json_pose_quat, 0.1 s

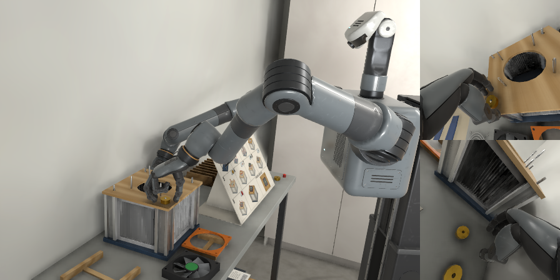R 671 -308 47, 8 -11 -99, 42 90 -7, 43, tips 17 17 124, 26 77 125, 6 77 124, -13 40 67. L 606 27 196, 1 0 -100, -100 1 -1, 45, tips 17 -16 124, 26 -77 125, 6 -77 124, -13 -41 65. Base. Camera 503 1084 697, -1 -96 -29, -100 0 6
{"right": {"position": [0.671, -0.308, 0.047], "rotation": [0.052, 0.214, 0.974, -0.047], "gripper": 0.043, "thumb": [0.017, 0.017, 0.124], "index": [0.026, 0.077, 0.125], "middle": [0.006, 0.077, 0.124], "ring": [-0.013, 0.040, 0.067]}, "left": {"position": [0.606, 0.027, 0.196], "rotation": [0.003, -0.704, 0.710, -0.001], "gripper": 0.045, "thumb": [0.017, -0.016, 0.124], "index": [0.026, -0.077, 0.125], "middle": [0.006, -0.077, 0.124], "ring": [-0.013, -0.041, 0.065]}, "base": [0.000, 0.000, 0.000]}

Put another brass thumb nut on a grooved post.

{"right": {"gripper": 0.044, "index": [0.027, 0.077, 0.125], "ring": [-0.013, 0.041, 0.067]}, "left": {"position": [0.605, 0.027, 0.196], "gripper": 0.044, "ring": [-0.013, -0.040, 0.067]}, "base": [0.000, 0.000, -0.001]}
